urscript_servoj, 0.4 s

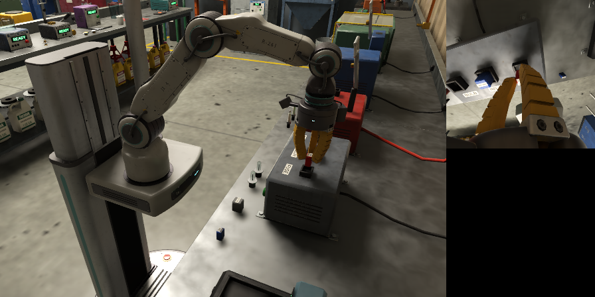R joints -7 33 73 74 8, 531 62 204, 0 0 -100, -1 -100 0, 16. Torso joints 523. Camera 616 -642 643, -36 77 -52, 91 42 0
servoj([-0.1273, 0.5692, 1.2719, 1.2988, 0.1329])
rq_move(215)
set_torso([0.523])

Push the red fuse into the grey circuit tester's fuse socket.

servoj([-0.1291, 0.5717, 1.2788, 1.2914, 0.1318])
rq_move(244)
